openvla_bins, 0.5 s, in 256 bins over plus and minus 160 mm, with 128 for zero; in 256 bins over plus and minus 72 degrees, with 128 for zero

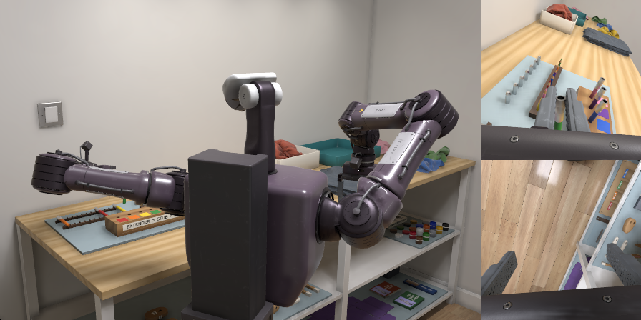R 362 130 1462, 0 97 24, -91 -10 40, 110. L -397 51 1661, 66 8 75, 76 -6 -65, 11. Base. Camera 621, 0 -97 -24

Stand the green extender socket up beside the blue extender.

128 128 128 128 128 128 255 193 135 102 159 152 129 0 128 128 128
